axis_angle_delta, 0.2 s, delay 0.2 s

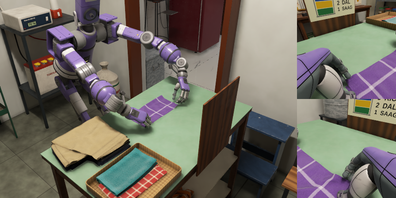R 724 -169 834, -15 47 -87, 94 33 1, 29, tips 15 25 124, 21 68 125, 4 68 125, -12 69 121. L 725 121 833, -15 -47 -87, -94 33 -1, 29, tips 15 -25 124, 21 -69 125, 4 -69 126, -13 -69 122. Base. Camera 1569 -1061 1766, -56 62 -54, 75 66 -2

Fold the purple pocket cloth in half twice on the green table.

right position: 0.1 -2.3 0.8; rotation: -0.02 -1.00 0.02 2.9; gripper: 2.9; thumb: 0.0 0.0 0.0; index: 0.0 0.1 0.0; middle: 0.0 0.0 0.0; ring: 0.0 -0.1 0.0
left position: 0.0 2.3 0.8; rotation: 0.04 -1.00 -0.01 3.0; gripper: 2.9; thumb: 0.0 0.0 0.0; index: 0.0 0.0 0.0; middle: 0.0 0.0 0.0; ring: 0.0 0.0 0.0
